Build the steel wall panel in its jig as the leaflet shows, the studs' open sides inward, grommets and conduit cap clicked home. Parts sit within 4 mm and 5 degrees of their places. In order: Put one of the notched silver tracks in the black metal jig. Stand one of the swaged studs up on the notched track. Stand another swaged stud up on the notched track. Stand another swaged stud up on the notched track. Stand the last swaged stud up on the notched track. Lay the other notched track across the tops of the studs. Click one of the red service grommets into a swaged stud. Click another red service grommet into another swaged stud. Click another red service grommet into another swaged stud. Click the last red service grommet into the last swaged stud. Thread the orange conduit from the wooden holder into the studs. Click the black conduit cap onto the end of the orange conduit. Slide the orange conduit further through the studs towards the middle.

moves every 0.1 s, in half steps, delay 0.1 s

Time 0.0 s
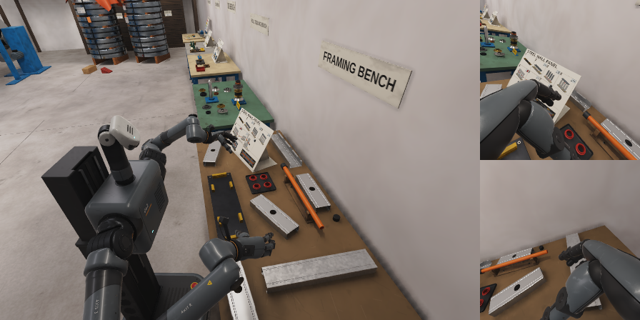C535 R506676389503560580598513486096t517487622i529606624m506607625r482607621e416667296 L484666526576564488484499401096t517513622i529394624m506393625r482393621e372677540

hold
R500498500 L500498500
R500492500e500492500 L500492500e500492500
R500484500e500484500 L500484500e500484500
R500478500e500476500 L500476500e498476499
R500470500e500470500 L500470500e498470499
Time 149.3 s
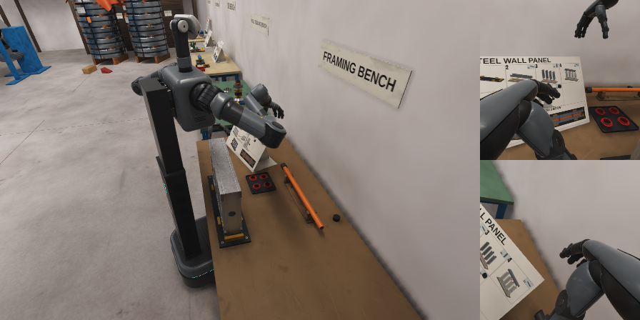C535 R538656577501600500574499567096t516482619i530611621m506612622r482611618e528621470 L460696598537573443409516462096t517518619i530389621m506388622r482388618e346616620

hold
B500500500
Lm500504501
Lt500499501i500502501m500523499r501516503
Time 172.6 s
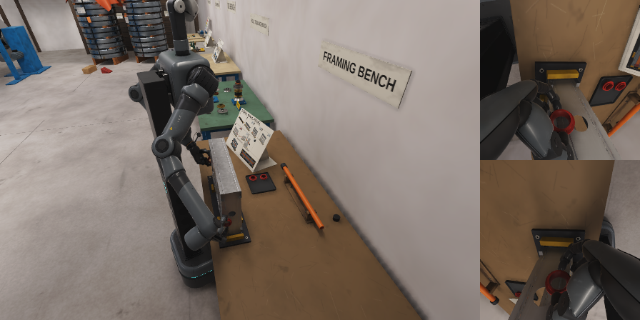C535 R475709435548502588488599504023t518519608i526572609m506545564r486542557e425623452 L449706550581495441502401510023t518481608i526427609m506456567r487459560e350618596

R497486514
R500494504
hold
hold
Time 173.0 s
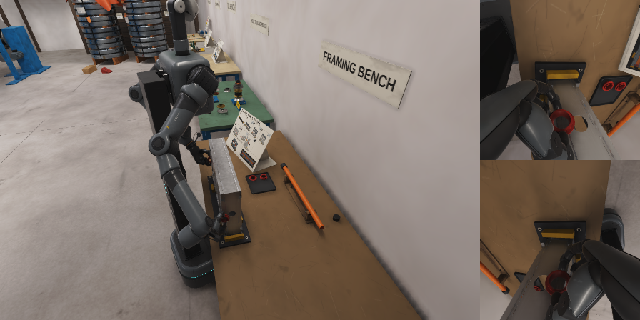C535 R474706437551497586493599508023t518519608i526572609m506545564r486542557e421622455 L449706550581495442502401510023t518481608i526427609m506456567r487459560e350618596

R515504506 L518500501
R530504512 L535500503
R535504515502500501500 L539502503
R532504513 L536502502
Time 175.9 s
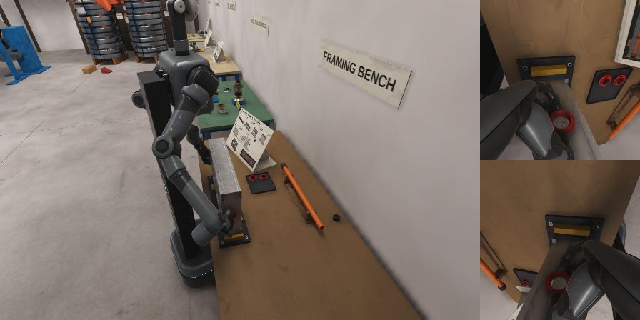C535 R482707443542496590493599508024t518518608i526572609m506545563r486542557e424624454 L459707548575497434504400509023t518481608i526427609m506456566r487458558e356624590

R500500509500496500500t500507498i499494498r500501500 Lt500495499i500506498m500500498
Ri499493498m500500499 L503500495t500494499m500500498r500499499
Li500507498m500500498
hold
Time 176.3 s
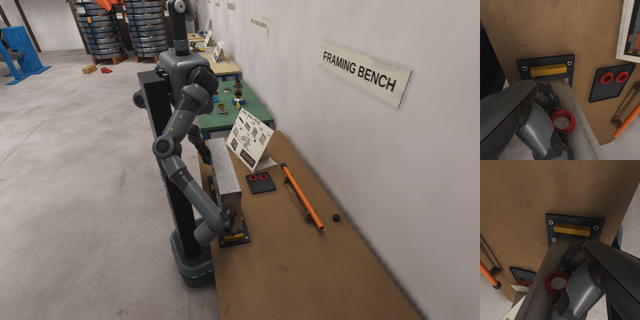C535 R482707443539497592492600506023t518519608i526572609m506545564r486543557e425624454 L459707548572497431504400508023t518481608i526427609m506456565r487458558e356625592

Lr500499499
hold
Rt500505498i499495498 Lt500495499i500505499
Rt500502500i500498500 Lt500498500i500502500r500501500
Rt500499500i500501500 Lt500501500i500499500
Rt500498500i500502500 Lt500502500i500498500
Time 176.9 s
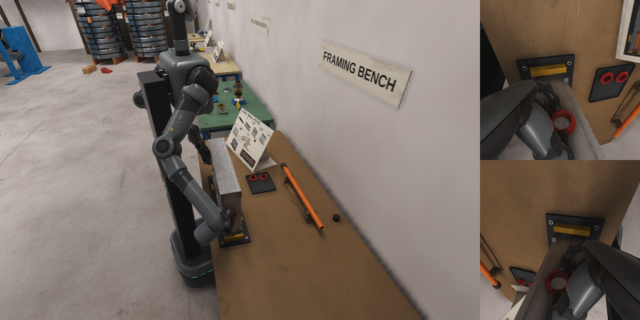C535 R482707443539497592492600506023t518519608i526572610m506545563r486543557e425624454 L459707548572497431504400508023t518481608i526428610m506455564r486457557e356625592

Rt500497500i500503500 Lt500503500i500497500
Rt500497500i500503500 Lt500503500i500497500
Rt500497500i500503500 Lt499504501i500497500r500500501
Rt500499500
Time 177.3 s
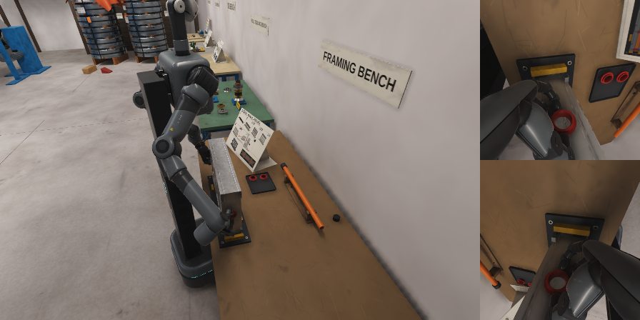C535 R482707443539497592492600506028t518516608i527575610m506545563r486543556e425624454 L459707548572497431504400508027t518484608i527425609m506455564r487458557e356625592

R500500504 L503498499t499503501i500498500
R499500497502506501500 L497498505498494499500
R497498489503510499500 L493498512498490499500r500499500
R500498484501508498500 L493500517t500499500
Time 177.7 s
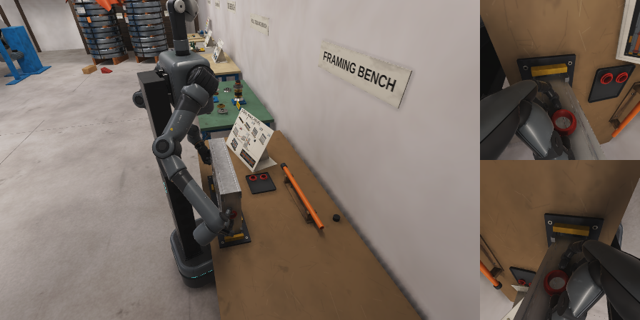C535 R482707443541497591492599507030t518515608i527577610m506545563r486543557e425624454 L459707548574496433504401509032t517487609i527423609m506455564r487458558e356625592

R504498484500504500500i500501500m500499504r500499503 L496500516t500498499m500501505r500501504
Rm500498507r500498506 Lm500502507r500501505
Rm500499508r500497507 Lm500501508r500501505
Rm500500506r500499506 Lm500500506r500501505
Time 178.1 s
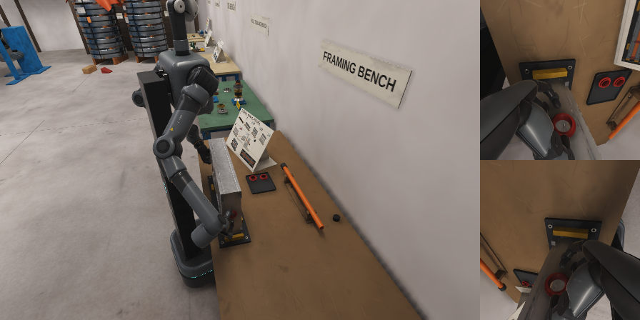C535 R482707440543496590493599508029t518515608i527578610m506543568r487541561e426624453 L458707551575496434504401509029t517485608i527423609m506457569r487458561e355624593

Rt499506499i499495499m500501505r500499505 Lt500495500i500505500m500499505r500501505
Rt499511499i499490499r500500503 L499500502t500489500i499510500
Rt500512500i499489500 Lt500489500i499511500
Rt500501500i500498499 Lt500498499i500503499
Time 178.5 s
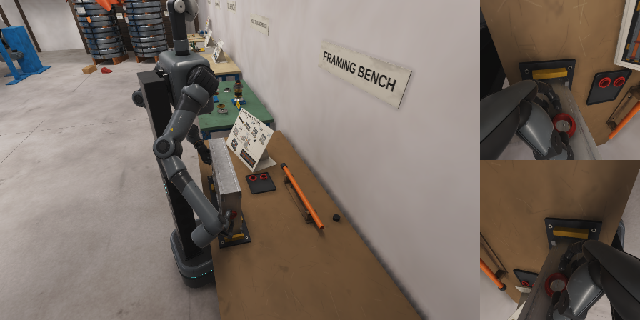C535 R482707440543496590493599508019t517522607i526571609m506544574r487540567e426624453 L458707551575496434503401509019t517479608i526429610m506456575r487459567e355624593

Rt501507498i499492496m500500498r500500498 Lt501493497i500508496m500500497r500500498
Rt500497500i500497500m500500501r500500499 Lt500502500i500502500m500500499r500501500
Rt500501500m500500501r500500501 Lt500499501m500500501
Rt500501501r500500501 Lt499499501m500500502r500500501
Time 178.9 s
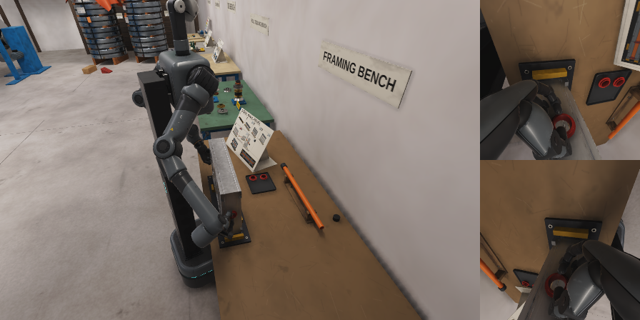C535 R482707440543496590493599508012t518526607i526564608m506544574r487540566e426624453 L458707551575496434503401509012t518474607i526436608m506456574r487460566e355624593

Rt501508498i500493497m500500499r500500499 Lt500492498i499508497m500500499r500499499
Rt500501500i500501500m500499500r500500499 Lt500499500i500500499m500501500r500499500
R499500502t499500501i500502501m500499500r500500501 L501500498t500501500i500498500m500501500
R499500506t499498501m500500501r500500501 L504500493m500500501
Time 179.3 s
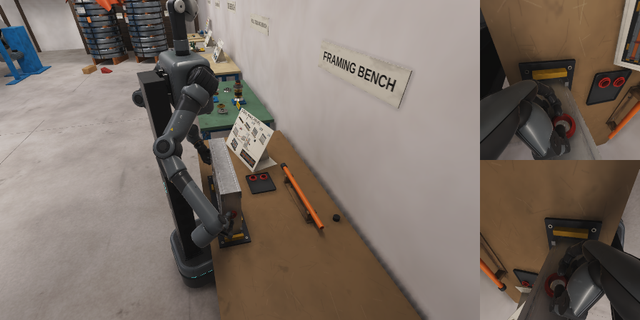C535 R482707440543496590493599508007t518529607i525563608m506544575r487540566e426624453 L458707551575496434503401509007t517471607i525438607m506457574r487459566e355624593

R500500509 L503500490t500501500
R499500511t500499500 L502500492
R499502511 L502500492
Lt499500501
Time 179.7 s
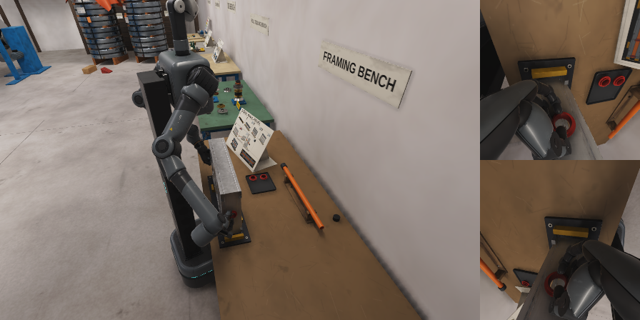C535 R482707441543496590493599508010t519528606i526565609m506544575r487540567e425624454 L459707550575496434503400509011t518473607i526435609m506456575r487459567e355624592

Rt498499502
Lt498500502
Li500500501
Rt497499502 L502500492
R499500513 L504500489t497500502
R499502518 L504500484
R497502521 L504500480
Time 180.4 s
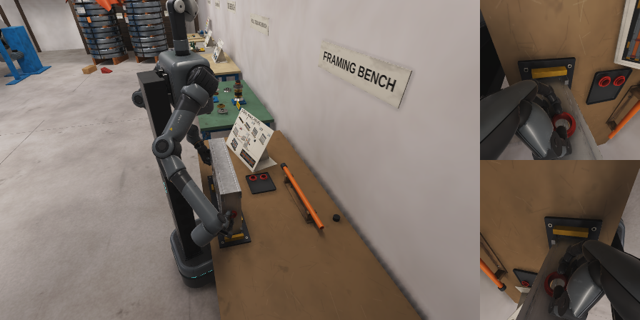C535 R482707441543496590493599507010t519528607i526565609m506544575r487540567e425624454 L459707550575496434503400509011t518473607i526435609m506456575r487459567e355624592

R497502526t496498503 L507500474
R496502532 L508500470
R495502534 L507500467t496499503
R495504534t494498504 L507498467t495499503i500499501
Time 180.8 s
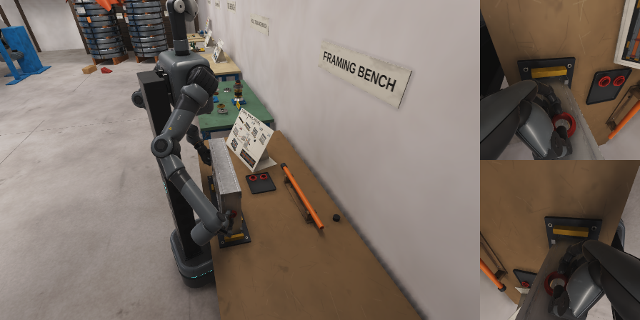C535 R482706442544497590493600506010t519528606i526566608m506544575r487540567e423624455 L459707549576497435503400509011t519473606i526435608m506456575r487459567e355624591

Rt497500502i500498500m500500499 Lt496499503
Rt498503501i500496499m500500497r500500497 Lt497499501i500501500m500500499
Rt499507499i500493497 Lt498496500i500504499m500500497r500500497
Rt499508499i499491497m500500497r500500497 Lt498494499i499506498
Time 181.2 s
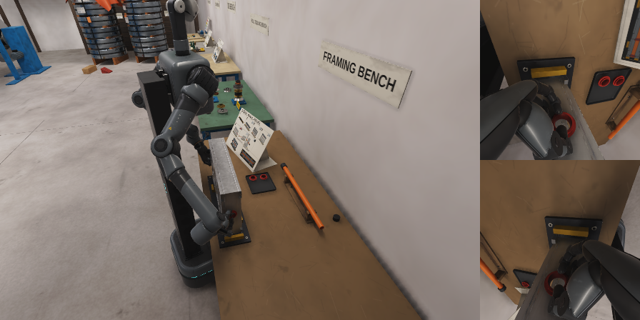C535 R482706442544497590493600506010t520528605i526565607m506544573r487540565e423624455 L459707549576497435503400509010t520472606i526435607m506456575r487459567e355624591

Rt498508499m500500497r500500497 Lt498494500i500507499m500500497r500500497
R498504524t497507500i500496500m500500497r500500497 L504498477m500500497r500500497
R501506510t496505502i500500502m500500497r500500497 L502496488i500503501m500500497r500500497
R503506502t495502503i500502503m500500497r500500497 L501496498t497498501i500501501m500500497r500500497
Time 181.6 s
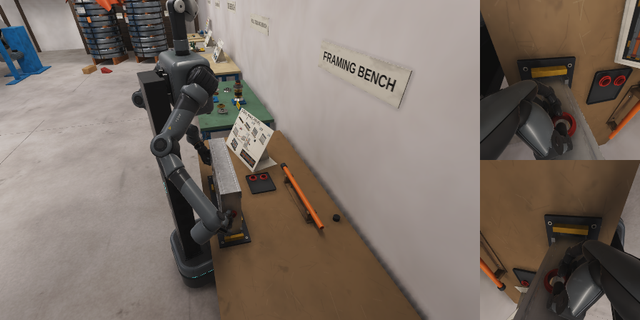C535 R481706442543497590493600507003t523531603i525558605m506544570r487540561e423623455 L459707549575496434503400509004t521469605i525441606m506456570r487459562e356624591

R505506496t495500502i500503502m500500497 L500498504t496500502i500498502m500500497r500500497
R503504495t496495503i501507502m500500506r500500506 L498500508t496506503i501494502m500500506r500500506
R501502494t497494503m500500506 L497500510t496508503m500500506r500500506
R500500496t497494503m500500506r500500506 Lm500500506r500500506
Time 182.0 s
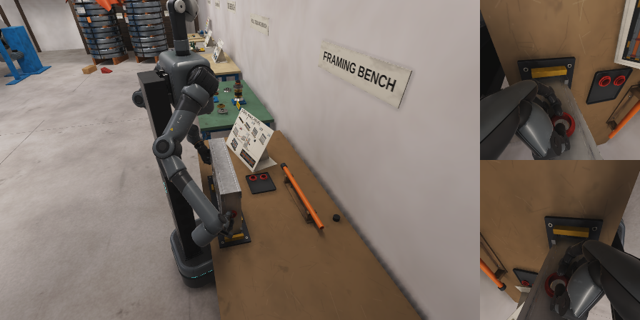C535 R482707441543496590493599508007t518530607i525563608m506543571r487540563e425624454 L459706550575496434504401510006t518470607i525437608m506457571r487460563e355624592

Rt499497501i500501501m500500503 Lt499502501
Rt500499500 Lt501499500
R500500500 Lt501498499
R498500499t501501500 L497502501
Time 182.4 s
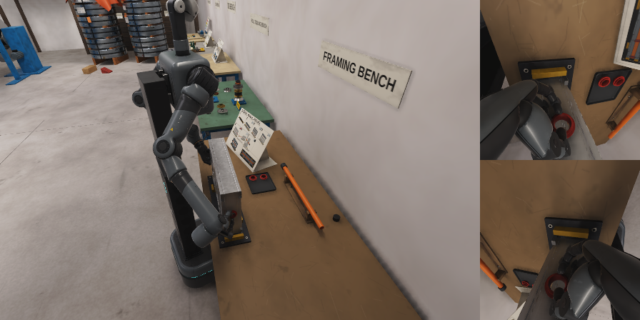C535 R482707441543496590493599508012t516526608i526565609m506543575r487540566e425624453 L459706550575496434503401509011t517474608i526435608m506456575r487459567e355624593

hold
L497502501
R500502500
hold
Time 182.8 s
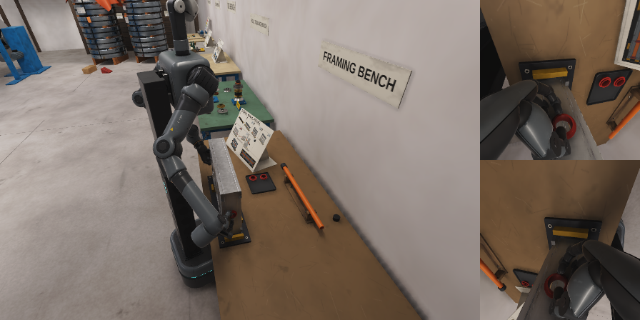C535 R482707441543496590493599508011t517527608i526565609m506544575r487540566e426624453 L458707551575496434504401509010t517473607i526435608m506456575r487459567e355624593

hold
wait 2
L502500501
hold
L501500503
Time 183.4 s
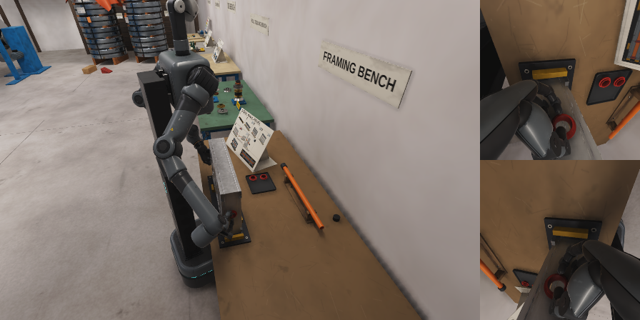C535 R482707441543496590493599508011t517527608i526565609m506544575r487540566e426624453 L458707551575496434503401510010t517473607i526435608m506456575r487459567e355624593

hold
hold
R493498492499500502500 L490500501
R485498482 L478500506501498498500
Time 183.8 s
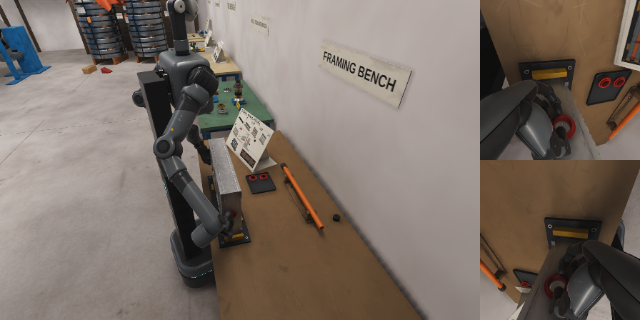C535 R482707440543496590493599508011t517527608i526565609m506544575r487540566e426624453 L458707551575496434503401510010t517473607i526435608m506456575r487459567e355624593

R473498474 L465500510
R464500471t500497500i500503500 L455500512t500503500i500496500
R464500471t500494500i501506500 L453500511t500506500i500494500
R470500476500498500500 L461500508
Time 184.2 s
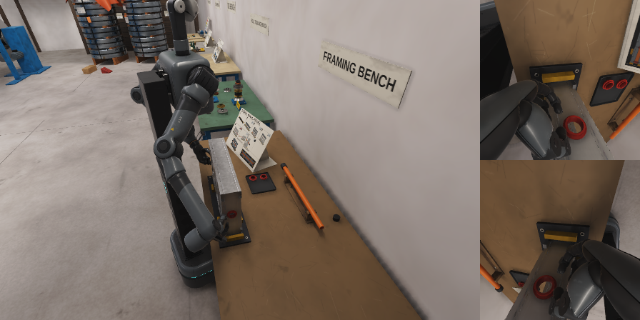C535 R475707435543497590492599507013t517526608i526567609m506544575r487540566e427623451 L450707553576496435503400509012t517474607i526433608m506456575r487459567e352620598

R484500487 L479500504
hold
hold
L500500500
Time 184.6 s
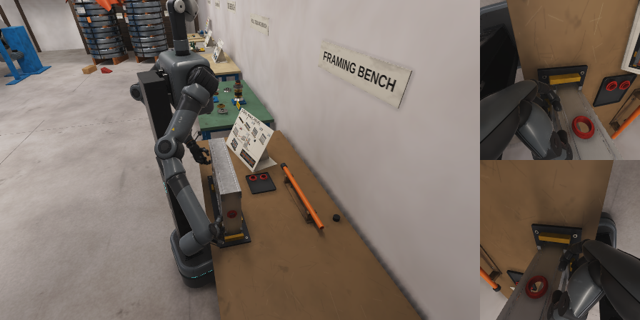C535 R472707432543497590492599507019t517521608i526571609m506544575r487540566e428623450 L446707554576496435503400509019t517478607i526429608m506456575r487459567e351617602

hold
R514488499499496497500t500495500i500505500 L493508508504504500500t500506500i500494500
R542470498499488490500t500494500i501506500 L484520521512508500500t500507500i500493500
R566452496497482485500 L475528532515514497500
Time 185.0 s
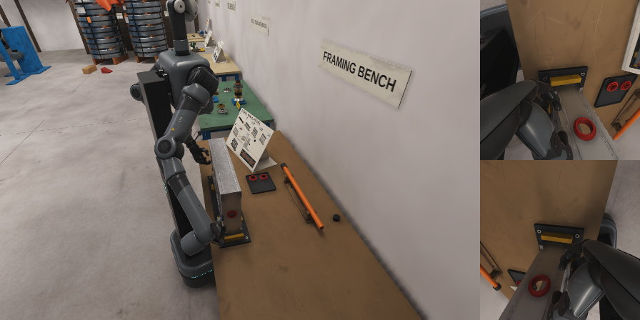C535 R475705432540496591493600507023t517519608i526574609m506544575r487540566e428623450 L445708555574498433503400507023t517481607i526426609m506456575r487459567e351617602

R584440496495476484500 L473534540519524495500
R590434499493474484500i500501500 L475534541519528495500
R591432505491472484500 L478530540518530496500
R588434510488472484500 L482526536519530495500
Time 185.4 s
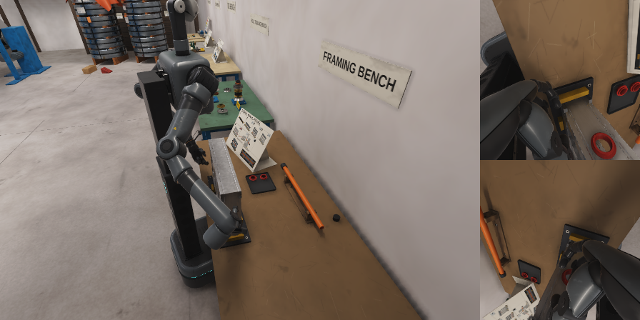C535 R492692432523497597505600502028t517516608i527577609m506544575r487540566e432621445 L439715563562505422499400493029t517485608i527423609m506456575r487459567e353618611

R585434515484472484500 L485524535519530495500
R580436524481472485500 L488522534517530494500
R576438533480472487500 L492518535519528490500
R571442541480472487500 L492516535520526488500
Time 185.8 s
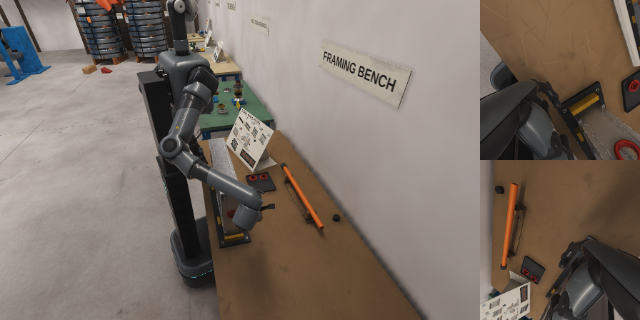C535 R510678436501509600516598491028t517516608i527577609m506544575r487540566e436617441 L435721570543514411491402480029t517485608i527423609m506456575r487459567e357618620

R563446547481474485500 L496514532519526486500
R560452554479474484500 L499510531520524484500
R553456561479476484500 L503508531521520482500
R546460569480476482500 L505504532522516480500
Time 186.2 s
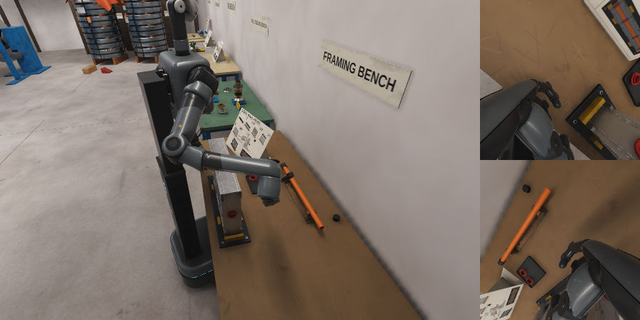C535 R523668446482525595530593481028t517516608i527577609m506544575r487540566e440615437 L434724577528524407475408469029t517485608i527423609m506456575r487459567e360618625

R541466575478476481500 L508500532522512476500
R535472581481476480500 L510498528521510475500
R529478587481476480500 L512496527522506473500
R524484593482476479500 L515492527522502473500
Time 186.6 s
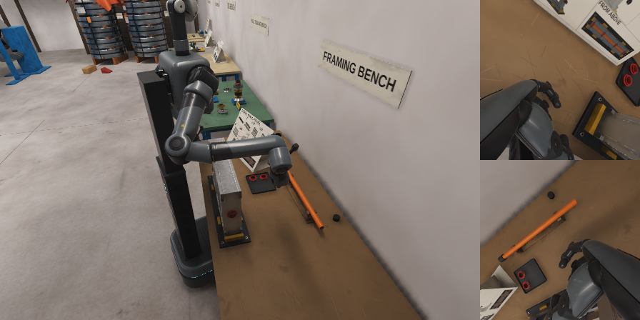C535 R532661463470543585547584474028t517516608i527577609m506544575r487540566e443614435 L436724584525534409456421458029t517485608i527423609m506456575r487459567e360617628

R521490598485476478500 L517488523522500473500
R515496602488474477500 L518486521521498470500
R511502604489474478500 L518486517519494469500
R507510607492472477500 L521484521520492472500
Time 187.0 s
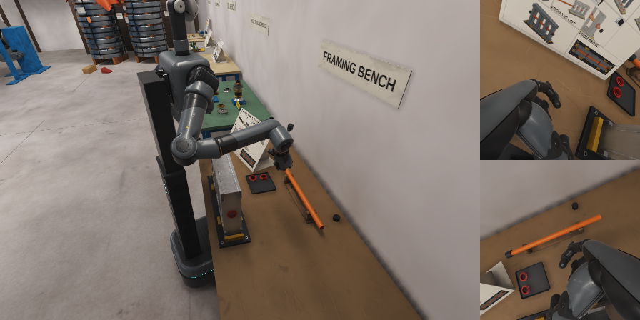C535 R536660484463558573565572476028t517516608i527577609m506544575r487540566e447615435 L440722590534542416441440446029t517485608i527423609m506456575r487459567e361614631

R502518608492472477500 L521482516519492474500
R497524604496472477500 L523478513520490472500e499502497
R495528600498470478500 L521476512520488472500e496504491
R492534596500470479500 L524476511519486474500
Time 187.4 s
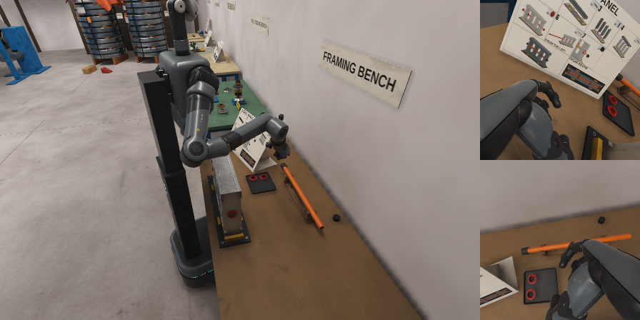C535 R536665507459567561580559489028t517516608i527577609m506544575r487540566e454618436 L445718593548546425435462435029t517485608i527423609m506456575r487459567e362614633

R493540592503470481500 L525474509520484477500
R491546586505468482500 L526472507522482480500
R490550579507468483500 L521470503524480486500
R490552572508468486500 L518470501523480495500
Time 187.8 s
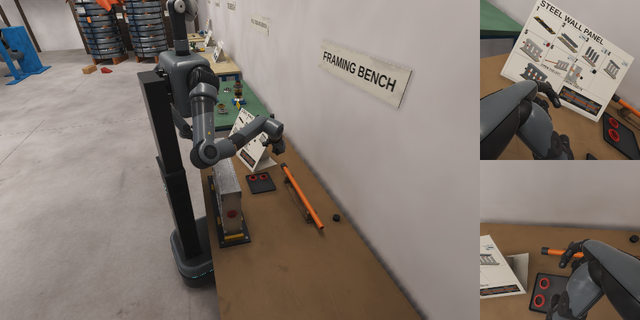C535 R534674527454572552587547511028t517516608i527577609m506544575r487540566e463624440 L451712596564548439438484423029t517485608i527423609m506456575r487459567e358615626

R489554565509466487500 L512474500521482503500
R491556557509466487500 L504482497518488508500
R492558552509466489500 L499486497517490511500
R492558548510466490500 L497490496516492513500
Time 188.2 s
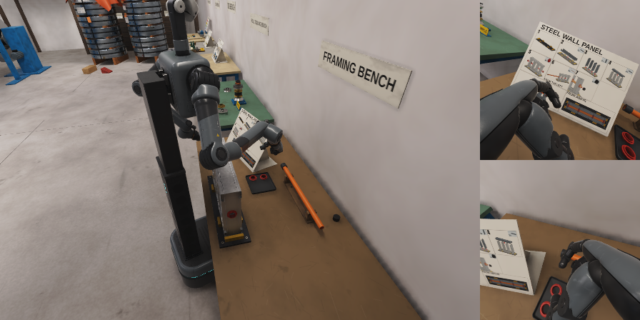C535 R532685540449574544585537536028t517516608i527577609m506544575r487540566e470629446 L453708596568558455448495415029t517485608i527423609m506456575r487459567e351614612

R494558540510466490500 L496492495515496515500e484488459
R493558533509466491500 L490494494516498516500
R493558528508466493500 L482496495520498518500
R495558525508466493500 L481500494524500515500
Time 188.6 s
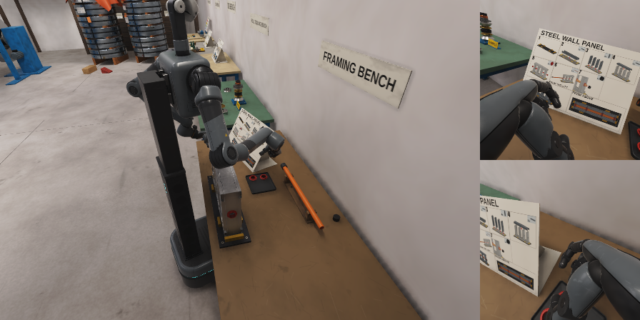C535 R530698549443575535575529560028t517516608i527577609m506544575r487540566e479633452 L452706595563570465451500413029t517485608i527423609m506456575r487459567e347612602

R497558521509466491500 L481502494522504510500
R497558514508466493500 L486502497516504504500e498496503
R497558510508466493500
R499558506508466493500
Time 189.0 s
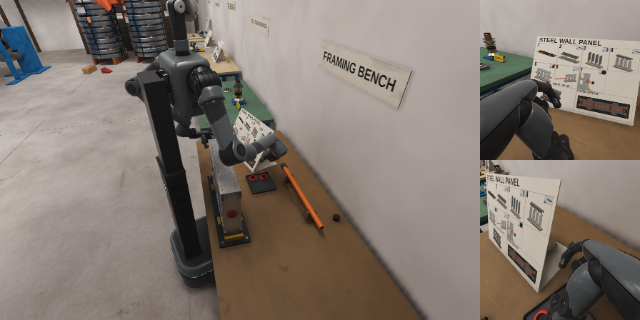C535 R529711552440576524557521579028t517516608i527577609m506544575r487540566e488635460 L448707595558578475450509414029t517485608i527423609m506456575r487459567e346610601

R500560504507464492500 L500500500
R503560499507464492500
R504562493505464491500
R503560490505466491500
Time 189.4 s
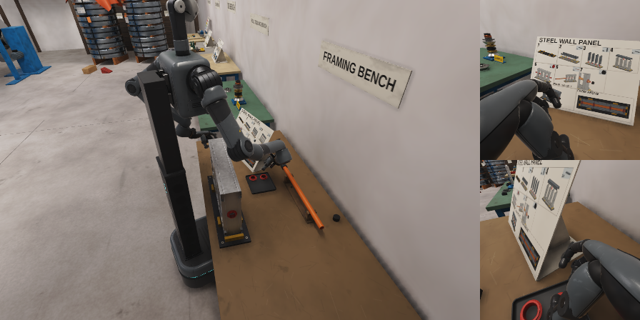C535 R528724552439578512535513593028t517516608i527577609m506544575r487540566e495638471 L448707595558578475450509414029t517485608i527423609m506456575r487459567e346610602

R502556492505472491500
R501540494502482492500
hold
hold
